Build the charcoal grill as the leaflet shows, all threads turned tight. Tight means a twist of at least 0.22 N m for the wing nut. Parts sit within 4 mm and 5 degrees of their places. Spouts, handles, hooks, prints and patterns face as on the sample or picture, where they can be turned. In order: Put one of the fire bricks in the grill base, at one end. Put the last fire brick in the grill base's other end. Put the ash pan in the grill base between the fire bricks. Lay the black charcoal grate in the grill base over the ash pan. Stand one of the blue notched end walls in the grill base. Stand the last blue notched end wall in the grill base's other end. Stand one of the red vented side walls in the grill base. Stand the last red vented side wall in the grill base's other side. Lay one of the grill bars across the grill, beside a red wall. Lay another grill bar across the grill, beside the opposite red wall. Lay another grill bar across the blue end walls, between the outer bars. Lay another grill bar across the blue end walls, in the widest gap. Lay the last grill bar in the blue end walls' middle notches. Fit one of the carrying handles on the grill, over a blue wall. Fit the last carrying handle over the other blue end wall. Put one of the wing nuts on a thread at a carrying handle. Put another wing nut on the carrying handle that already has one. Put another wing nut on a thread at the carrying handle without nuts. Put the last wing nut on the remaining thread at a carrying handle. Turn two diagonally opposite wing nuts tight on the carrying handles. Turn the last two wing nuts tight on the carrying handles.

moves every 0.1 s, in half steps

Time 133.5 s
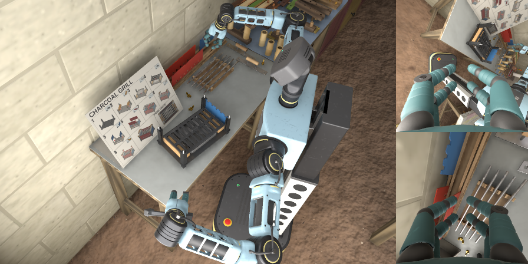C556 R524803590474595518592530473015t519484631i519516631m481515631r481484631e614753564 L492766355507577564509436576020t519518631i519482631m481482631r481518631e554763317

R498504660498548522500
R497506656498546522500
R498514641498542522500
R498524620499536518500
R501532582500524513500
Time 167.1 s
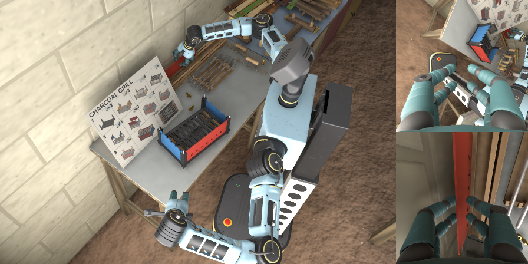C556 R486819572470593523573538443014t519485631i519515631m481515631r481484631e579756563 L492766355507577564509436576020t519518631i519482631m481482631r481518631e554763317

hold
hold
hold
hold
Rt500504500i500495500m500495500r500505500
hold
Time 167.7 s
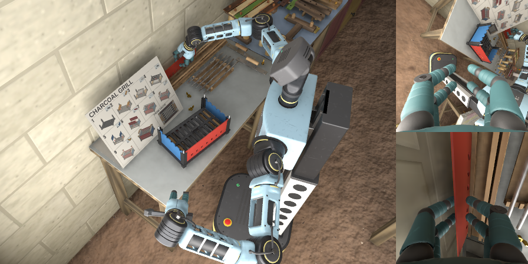C556 R486820572470593523573538443010t519487631i519513631m481513631r481486631e579757563 L492766355507577564509436576020t519518631i519482631m481482631r481518631e554763317

Rt500504500i500495500m500495500
Rt500504500i500495500m500495500r500505500
Rt500504500i500495500m500495500r500505500
Rt500504500i500495500m500495500r500505500
Rt500504498i500492497m500492497r500507497
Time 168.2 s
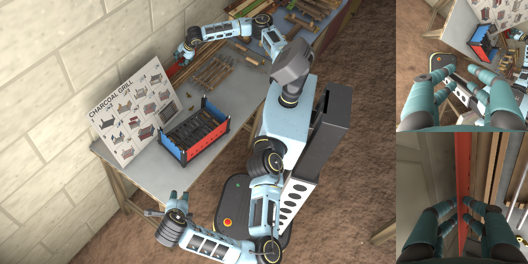C556 R486820572470593523573538443001t519491631i519508632m481508632r481491632e579757563 L492766355507577564509436576020t519518631i519482631m481482631r481518631e554763317

Rt500516491i500475485m500475485r500524485
Rt500525483i500463470m500462470r500537471
Rt500527481i500460465m500460465r500540466
R502498501500500500500i500461466
R502496501499500498500i500462467m500462467
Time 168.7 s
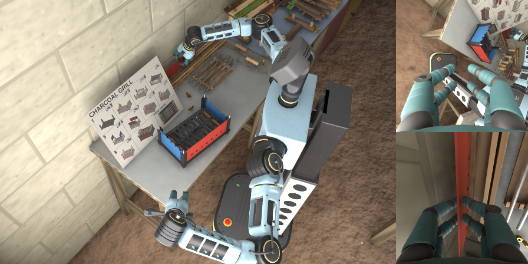C556 R486820572471593523574537443000t519493630i519506630m481506630r481493630e578757563 L492766355507577564509436576020t519518631i519482631m481482631r481518631e554763317

R504494499496500493500
R505492497493500489500
R506492495489500486500
R506490495488500484500
R506486495486500483500
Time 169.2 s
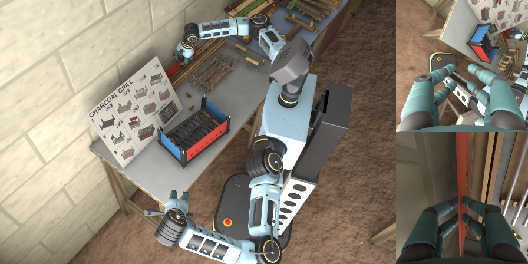C556 R487820572479596517576527441000t519493629i519506630m481506630r481493630e576757562 L492766356507577564509436576020t519518631i519482631m481482631r481518631e554763317

R505482497486502483500
R505476497486502483500
R506462495
R509446492494500492500
R520430481
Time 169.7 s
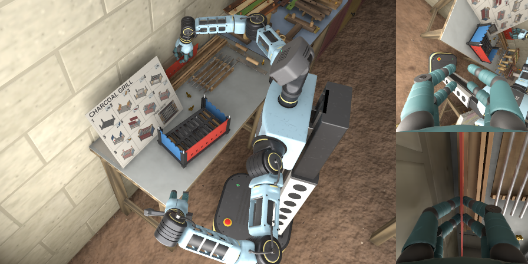C556 R488814571487599510578516439000t519494629i519506630m481506630r481494630e572755561 L492766356507577564509436576020t519518631i519482631m481482631r481518631e554763317

R535416467t500525483i500461466m500461466
R558426440
R580446415
R593466392498502499500
R592476379496504499500
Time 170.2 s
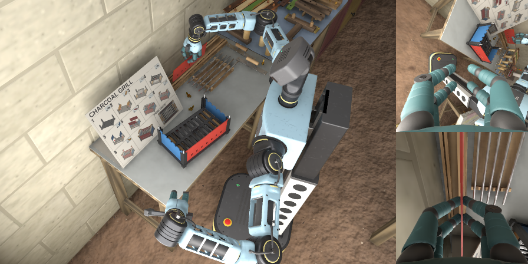C556 R500803558487599510578516439000t519494629i519506630m481506630r481494630e581752564 L492766355507577564509436576020t519518631i519482631m481482631r481518631e554763317

R579478367
R561476359495506496500e506486500
R529470354493506496500
R500464352491508495500t500524484
R477458353491508495500
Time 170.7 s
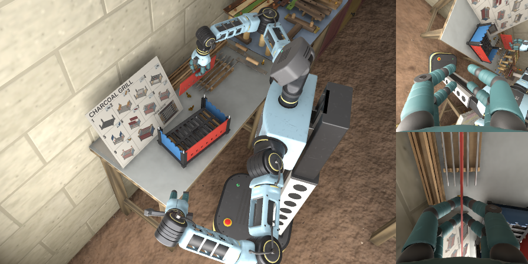C556 R507798531489599507575513435000t519494629i519506630m481506630r481494630e582750564 L492766355507577564509436576020t519518631i519482631m481482631r481518631e554763317

R462456355491510495500
R455456355491510495500
R451454356491510495500
R451454356490510497500
R450456358492510498500e392470420
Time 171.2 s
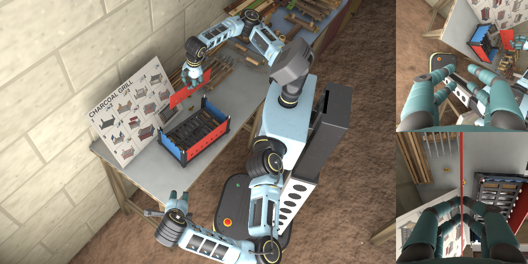C556 R498790504493600502571507430000t519494629i519506630m481506630r481494630e561745554 L492766355507577564509436576020t519518631i519482631m481482631r481518631e554763317

R453462363492508498500e404472417
R458472375492508498500e414478416
R470490405494506498500e440490436
R482508440e462504459
R492516471e481506480
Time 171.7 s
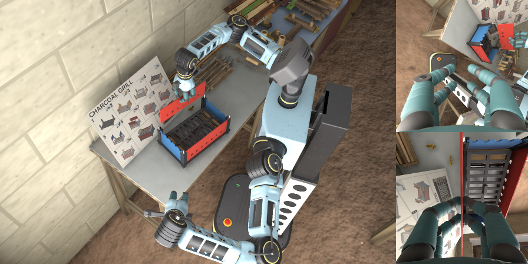C556 R491788484495600500568503427000t519494629i519506630m481506630r481494630e546742541 L492766355507577564509436576020t519518631i519482631m481482631r481518631e554763317

R499514489e492504491
R501508498
R502504499
hold
hold
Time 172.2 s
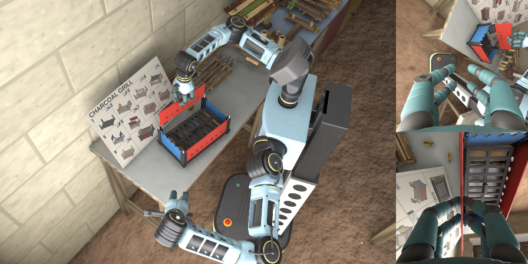C556 R491790483495600499568503427000t519494629i519506630m481506630r481494630e545743540 L492766355507577564509436576020t519518631i519482631m481482631r481518631e554763317

hold
hold
hold
Rt500524485i500461465m500461465
R505496504
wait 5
R502500501
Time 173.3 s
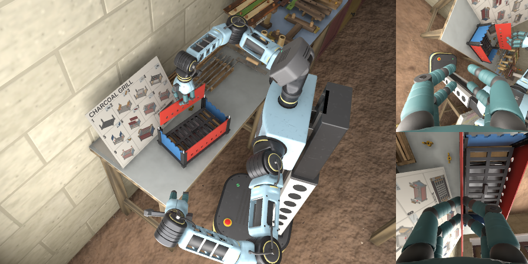C556 R491790483495600499568503427000t519494629i519506630m481506630r481494630e546743540 L492766355507577564509436576020t519518631i519482631m481482631r481518631e554763317

R502506501
R502510501498500501500
R502510501
R503510503
R505510504500500500500
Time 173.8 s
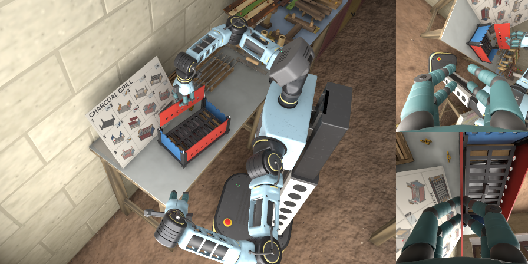C556 R491792483494600498568502427000t519494629i519506630m481506630r481494630e546744540 L492766355507577564509436576020t519518631i519482631m481482631r481518631e554763317

R505510504
R505510504
R505510504
R503510503501500498500t499523486
R504508501
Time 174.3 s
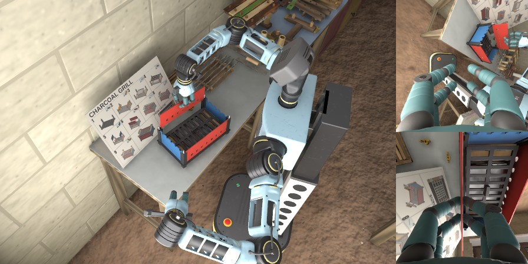C556 R491795483495600498568502427000t519494629i519506630m481506630r481494630e546745541 L492766355507577564509436576020t519518631i519482631m481482631r481518631e554763317

R504508501502500499500
R504504501
R504502501
hold
hold
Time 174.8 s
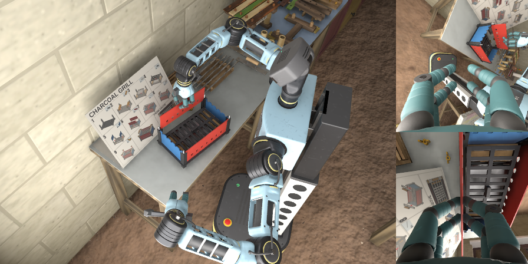C556 R491797483495600500568503427000t518494629i519506630m481506630r481494630e545746540 L492766355507577564509436576020t519518631i519482631m481482631r481518631e554763317

hold
R500506500501500498500
R499518498504500495500
R499536498
R499550496
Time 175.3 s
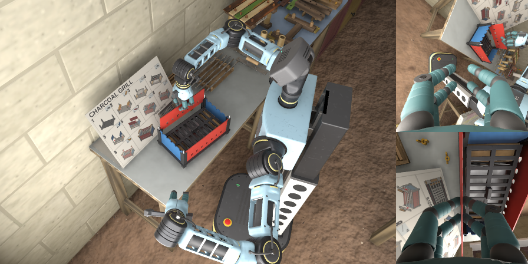C556 R491800483498600501568502427000t518494629i519506630m481506630r481494630e544747539 L492766355507577564509436576020t519518631i519482631m481482631r481518631e554763317

R501562498
R502566499
R504566501
R504558501
R502544501t500523486i500461464m500460464r500538468
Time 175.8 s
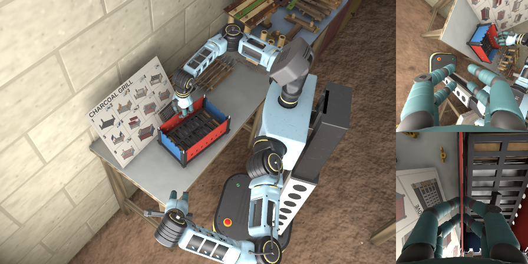C556 R490813482498600501568502427000t518494629i519506630m481506630r481494630e543752539 L492766355507577564509436576020t519518631i519482631m481482631r481518631e554763317

R502530501
R502514501
hold
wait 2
R504500501t500512494i500476485m500476485r500522487
Rt501500500i500500499m500501500r500500501
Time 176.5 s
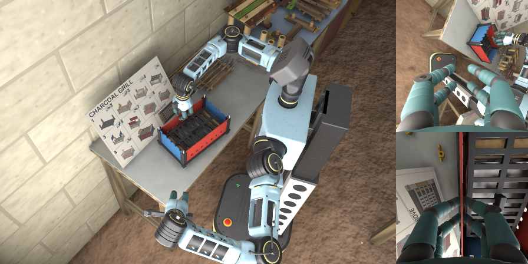C556 R490816482498600501568502427000t518494629i519506630m481506630r481494630e543754538 L492766355507577564509436576020t519518631i519482631m481482631r481518631e554763317

Rt500498500i500502500m500502500r500498500
Rt500496500i500504500m500504500r500496500
Rr500497499
hold
Ri500503500m500503500r500497500
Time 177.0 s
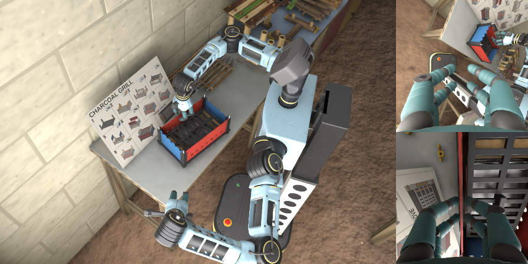C556 R490816482498600501568502427005t519489629i519511631m481511631r481489630e543754538 L492766355507577564509436576020t519518631i519482631m481482631r481518631e554763317

Rt500499501
R501492502t500498501m500503500
R501480502t500498501i500502500r500498501
R501458502t500498501
R503434503t500498501
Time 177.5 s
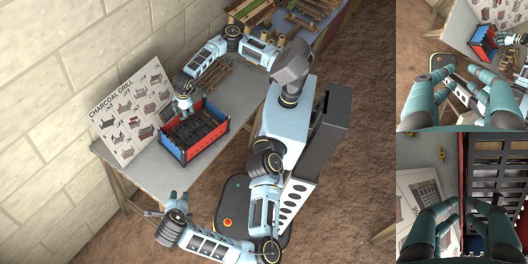C556 R490813482498600501568502427010t519487631i519514631m481514631r481486631e543753539 L492766355507577564509436576020t519518631i519482631m481482631r481518631e554763317

R509416519502500501500
R520412546502498501500r500499500
R531430578503496503500
R542466604505494504500
R551498624505494506500
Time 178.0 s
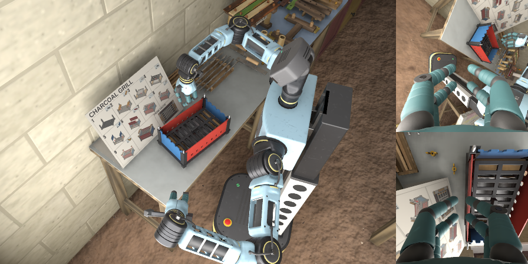C556 R495800494496600503570505428012t519486631i519514631m481514631r481486631e550748545 L492766355507577564509436576020t519518631i519482631m481482631r481518631e554763317

R556522634507494506500
R562532635507494506500e609512574
R569538633507494504500e614514565
R574538629507494504500e621514557
R579540626507494504500e627518548
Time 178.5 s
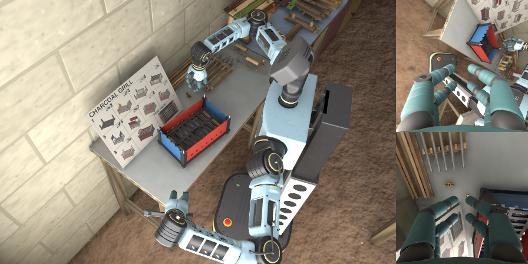C556 R506807520491599506572511431012t519486631i519514631m481514631r481485631e571750560 L492766355507577564509436576020t519518631i519482631m481482631r481518631e554763317

R584540623507494504500e634520540
R587540620507494506500e640520527
R592540617507494506500e643516518
R598540613507494504500
R602538607507494504500
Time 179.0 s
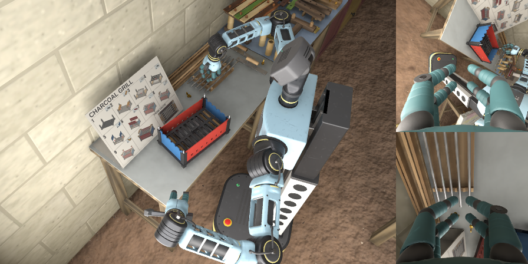C556 R523814543487599510574516435012t519486631i519514631m481514631r481485631e598754566 L492766355507577564509436576020t519518631i519482631m481482631r481518631e554762317

R605540604507494504500
R599544594507494504500
R587550580507496504500
R566550559
R542546535504498501500
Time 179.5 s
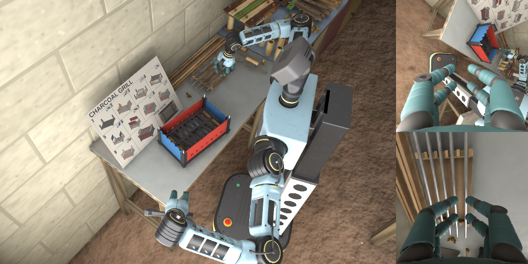C556 R539824559484598513576521438012t519486631i519514631m481514631r481485631e621755562 L492766355507577564509436576020t519518631i519482631m481482631r481518631e554762317

R520534516
hold
hold
R502502501
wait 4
R500500500
hold
hold
